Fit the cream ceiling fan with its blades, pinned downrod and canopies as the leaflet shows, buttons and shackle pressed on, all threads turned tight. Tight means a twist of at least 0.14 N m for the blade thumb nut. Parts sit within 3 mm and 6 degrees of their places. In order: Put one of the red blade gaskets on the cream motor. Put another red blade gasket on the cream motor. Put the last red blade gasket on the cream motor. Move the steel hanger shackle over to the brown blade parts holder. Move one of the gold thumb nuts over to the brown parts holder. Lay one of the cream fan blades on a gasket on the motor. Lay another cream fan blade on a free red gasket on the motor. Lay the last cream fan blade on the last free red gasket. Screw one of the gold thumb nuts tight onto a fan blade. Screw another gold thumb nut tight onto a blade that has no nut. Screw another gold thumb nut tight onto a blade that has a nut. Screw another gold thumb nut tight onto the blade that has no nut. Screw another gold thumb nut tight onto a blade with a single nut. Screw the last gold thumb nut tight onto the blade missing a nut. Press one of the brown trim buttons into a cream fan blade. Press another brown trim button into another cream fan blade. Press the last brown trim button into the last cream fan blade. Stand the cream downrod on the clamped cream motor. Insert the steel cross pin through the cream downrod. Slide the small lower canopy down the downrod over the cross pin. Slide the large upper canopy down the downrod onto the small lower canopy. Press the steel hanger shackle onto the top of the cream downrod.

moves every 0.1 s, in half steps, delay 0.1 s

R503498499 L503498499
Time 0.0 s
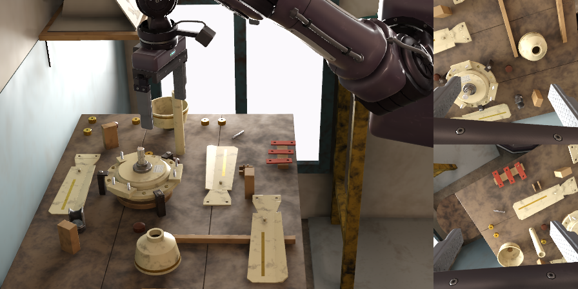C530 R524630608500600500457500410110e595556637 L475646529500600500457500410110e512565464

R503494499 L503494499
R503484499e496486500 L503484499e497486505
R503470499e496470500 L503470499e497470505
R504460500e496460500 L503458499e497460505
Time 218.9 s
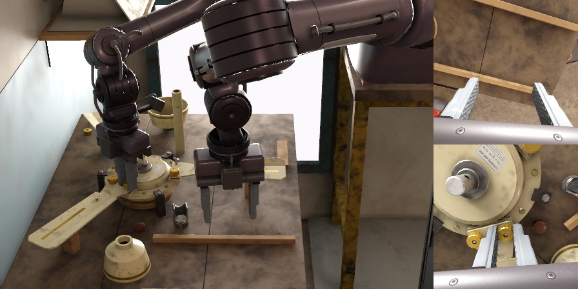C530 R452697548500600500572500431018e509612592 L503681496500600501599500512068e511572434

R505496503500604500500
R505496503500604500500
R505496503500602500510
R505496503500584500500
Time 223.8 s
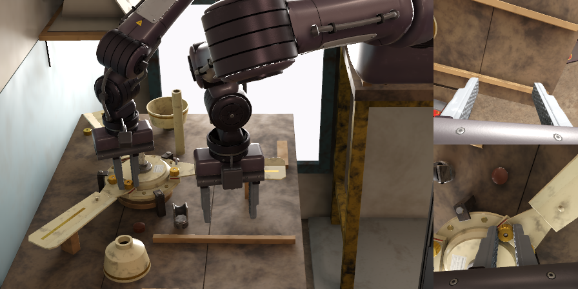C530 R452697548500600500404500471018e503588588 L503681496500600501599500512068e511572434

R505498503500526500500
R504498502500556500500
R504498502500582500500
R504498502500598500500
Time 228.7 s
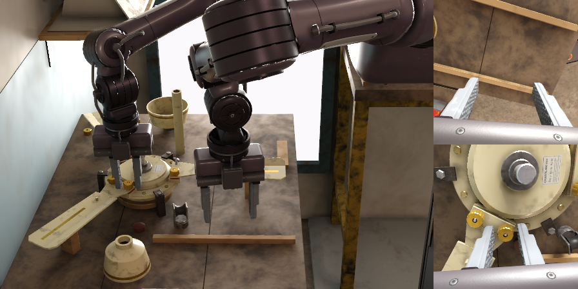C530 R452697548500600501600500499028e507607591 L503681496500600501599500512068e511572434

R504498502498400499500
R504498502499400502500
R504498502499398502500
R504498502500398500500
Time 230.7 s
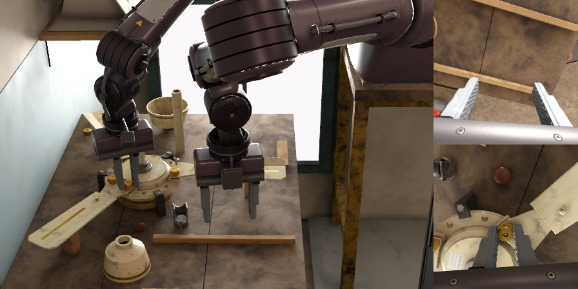C530 R452697548500600500406500466018e503588588 L502681496500600501599500512068e511572434

R505498503500500500500
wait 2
R505498503500524500500
R504498502500552500500
R504498502500576500500
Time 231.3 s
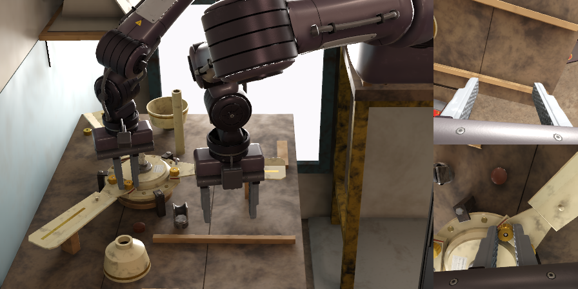C530 R452697548500600500402500478018e503589588 L503681496500600501599500512068e511572434

R504498502500588500500
R504496502500570500500
R504496502500546500500
R504496502500536500500
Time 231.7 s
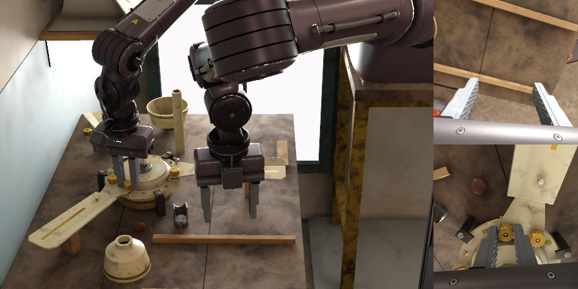C530 R452697548500600500405500533018e503593590 L503681496500600501599500512068e511572434

R504496502500534500500
R504496502500532500500
R504496502500536500500
R504496502500562500500
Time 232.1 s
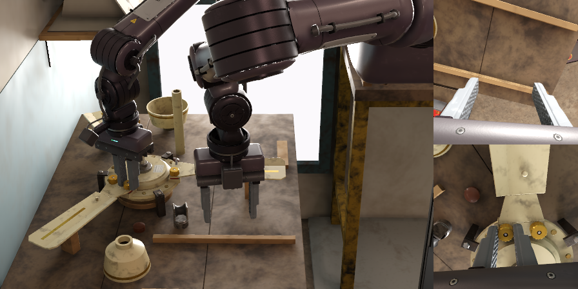C530 R452697548500600500415500553018e503594590 L503681496500600501599500512068e511572434

R504496502502588501500
R504496502502598501500
R504496502499600502500
R503496504499600502500
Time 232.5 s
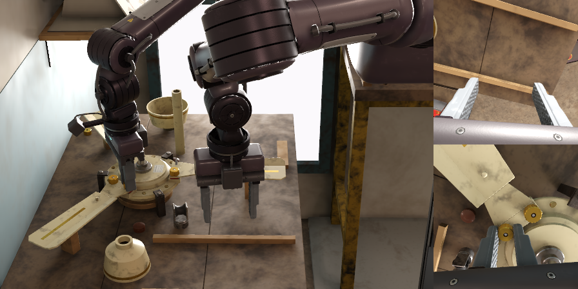C530 R452697548500600500470500595018e504598591 L503681496500600501599500512068e511572434

R503496504500596500500
R503496504500572500500
R503496504500546500500
R503496504502536501500
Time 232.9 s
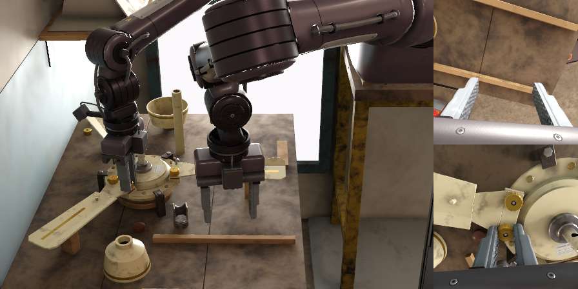C530 R452697548500600500531500595018e505602592 L503681496500600501599500512068e511572434

R503496504502534501500
R503496504500534500500
R503496504500532500500
R503496504502532501500
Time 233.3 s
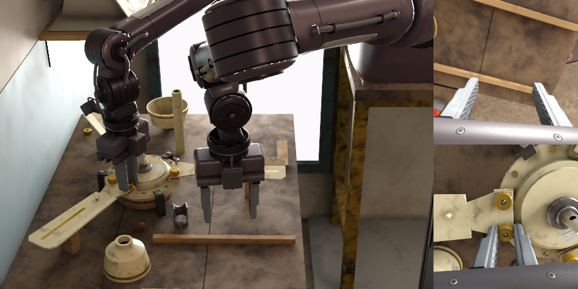C530 R452697548500600500555500583018e506604592 L503681496500600501599500512068e511572434

R503496504502534501500
R503496504500534500500
R503496504500532500500
R503496504500532500500
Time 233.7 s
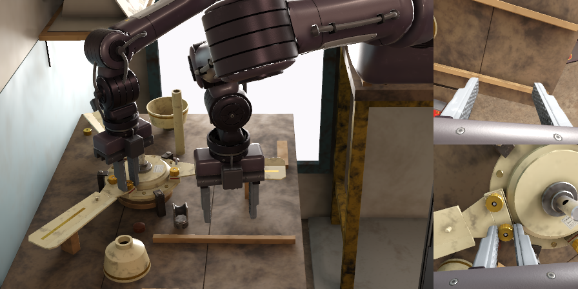C530 R452697548500600500575500566018e506605592 L503681496500600501599500512068e511572434

R504496505502534501500
R504496505502534501500
R504496505500532500500
R504496505500532500500
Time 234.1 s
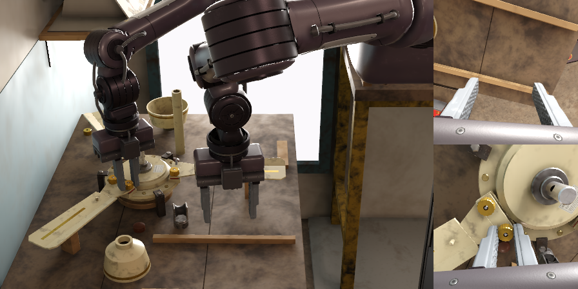C530 R452697548500600500588500548018e507606592 L503681496500600501599500512068e511572434

R504496505500532500500
R504496505500532500500
R504496505500538500500
R504496505502562501500
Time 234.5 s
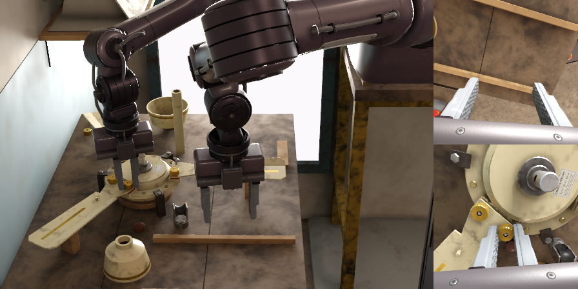C530 R452697548500600500598500520018e507607592 L503681496500600501599500512068e511572434

R504496505502588501500
R504496505500598500500
R504496505500600500500
R504496505500602500500e500502491
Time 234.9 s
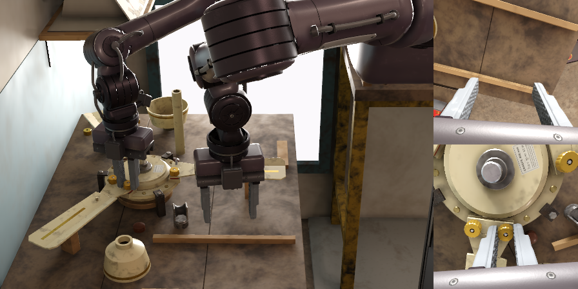C530 R452697548500600500590500456018e508610592 L503681496500600501599500512068e511572434

R504496505500596500500
R504496505500572500500
R504496505500546500500
R504496505500536500500
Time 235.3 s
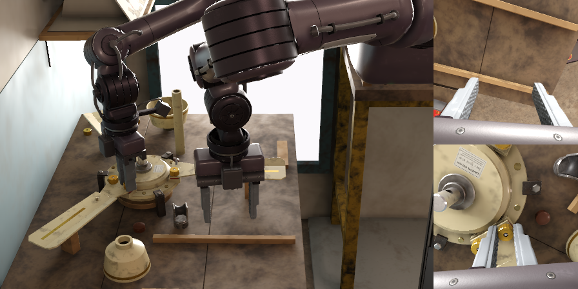C530 R452697548500600500547500412018e509612592 L503681496500600501599500512068e511572434

R505496503500534500500
R505496503500534500500
R505496503500532500500
R505496503500532500500
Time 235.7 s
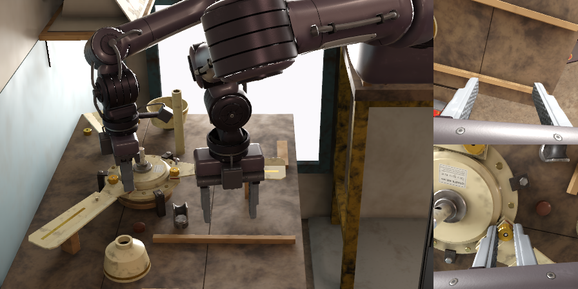C530 R452697548500600500522500402018e510613592 L503681496500600501599500512068e511572434

R505496503500534500500
R504496505500534500500
R503496504500534500500
R503496504500534500500
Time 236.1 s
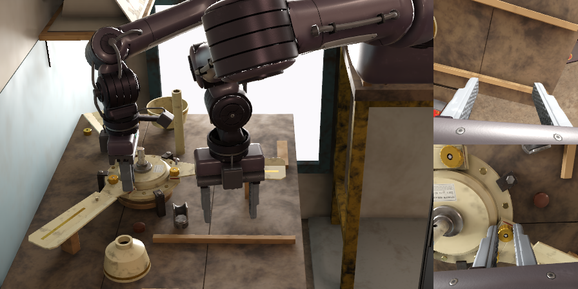C530 R452697548500600500496500400018e510614592 L503681496500600501599500512068e511572434

R503496504502534501500
R504498502500498500500
hold
hold
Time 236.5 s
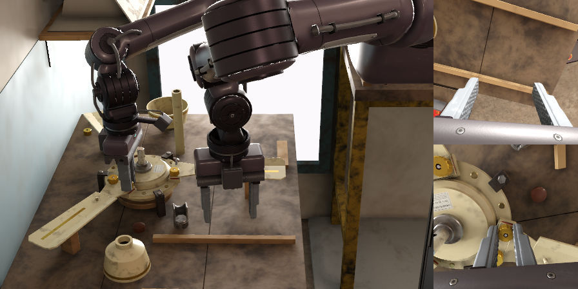C530 R452697548500600500486500401017e510615591 L503681496500600501599500512068e511572434

hold
hold
R504498502500500500510
hold
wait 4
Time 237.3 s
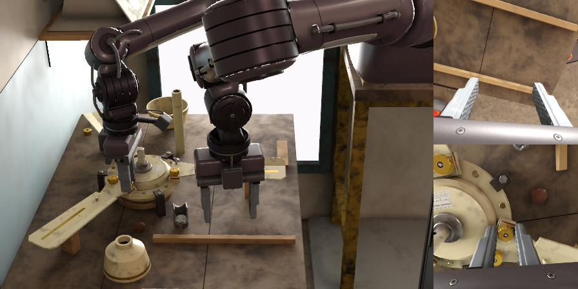C530 R452697548500600500487500401027e510614591 L503681496500600501599500512068e511573434

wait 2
R503496504499498502500
R503496504499482502500
R505498503500460500500
R504498502500436500500
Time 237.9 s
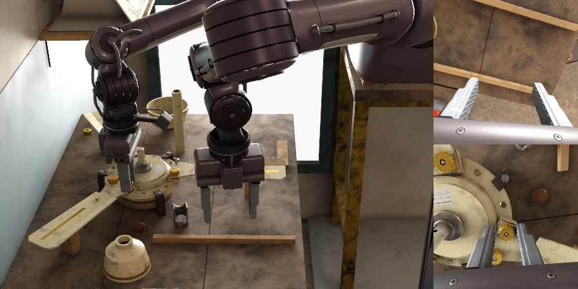C530 R452697548500600500493500400027e510614592 L503681496500600501599500512068e511573434

R504498502500414500500
R504496502500404500500
R504496502500400500500
R504498502500400500500
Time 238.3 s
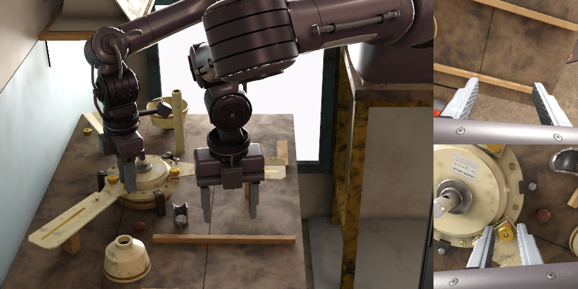C530 R452697548500600500551500414027e509612592 L503681496500600501599500512068e511573434

R504498502499402502482
R504498502497416501500
R504498502500434500500
R504498502500460500500
